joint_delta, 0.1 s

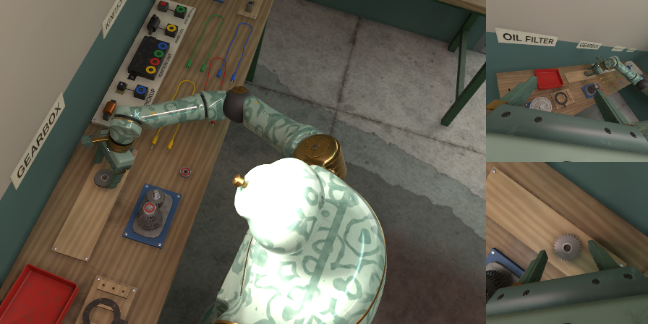R joints 68 33 -69 82 -133 83 -38, 574 -148 45, 20 29 -93, 84 -54 1, 79. L joints -25 55 85 142 -94 96 -17, 295 354 372, 73 -49 -47, -44 -87 24, 110. Torso joints 353. Base. Camera 94 458 1378, 10 -52 -85, -91 -40 14

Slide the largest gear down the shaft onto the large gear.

R488489498481496482502500 B500500500
